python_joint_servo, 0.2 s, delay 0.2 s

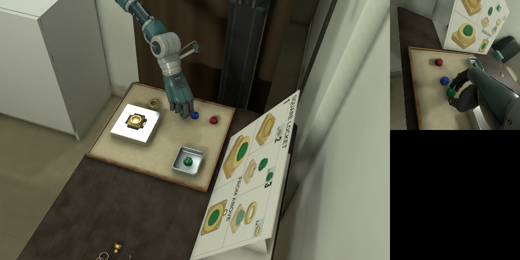R joints 40 42 -83 103 34 -38 21, 427 -21 29, 0 -1 -100, 61 79 0, 17, tips 15 30 124, 24 63 125, 6 61 125, -10 40 60, -21 40 55. Torso joints 774. Base. Camera 1157 337 901, -59 -25 -77, -44 90 4
arm.servo_j([0.702, 0.731, -1.453, 1.793, 0.593, -0.657, 0.364])
arm.gripper.move(0.017)
arm.move_thumb(0.015, 0.030, 0.124)
arm.move_index(0.024, 0.063, 0.125)
arm.move_middle(0.006, 0.061, 0.125)
arm.move_ring(-0.010, 0.040, 0.060)
arm.move_little(-0.021, 0.040, 0.055)
torso.move(0.774)
base.move(0.000, 0.000, 0.000)

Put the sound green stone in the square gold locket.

arm.servo_j([0.815, 0.798, -1.449, 1.901, 0.700, -0.741, 0.369])
arm.gripper.move(0.002)
arm.move_thumb(0.015, 0.035, 0.123)
arm.move_index(0.023, 0.060, 0.124)
arm.move_middle(0.006, 0.058, 0.124)
arm.move_ring(-0.010, 0.041, 0.059)
arm.move_little(-0.021, 0.041, 0.053)
